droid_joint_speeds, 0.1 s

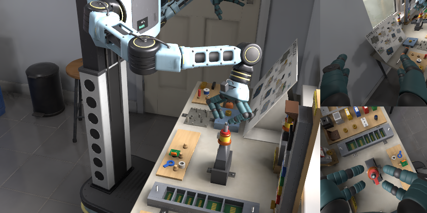R joints 80 31 -82 69 -117 109 47, 556 -280 201, -9 -43 -90, -98 20 0, 33, tips 19 -24 110, 19 25 110, -19 25 110, -19 -25 109. L joints -35 25 81 116 112 -88 15, 286 498 323, 84 -40 -36, -52 -78 -35, 112, tips 19 66 131, 19 -66 131, -19 -66 131, -19 66 131. Torso joints 705. Base. Camera 854 -1223 834, -42 75 -51, 88 48 0

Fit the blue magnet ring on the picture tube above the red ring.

[0.29, 0.09, -0.33, 0.20, 0.52, -0.20, -0.19, 0.73, 0.000, 0.018, -0.009, 0.000, -0.031, -0.009, 0.000, -0.026, -0.013, 0.000, 0.025, -0.013, 0.00, 0.02, 0.02, 0.01, 0.01, 0.00, 0.04, 0.00, 0.000, 0.000, 0.000, 0.000, 0.000, 0.000, 0.000, 0.000, 0.000, 0.000, 0.000, 0.000, -0.012, 0.000, 0.000, 0.00]
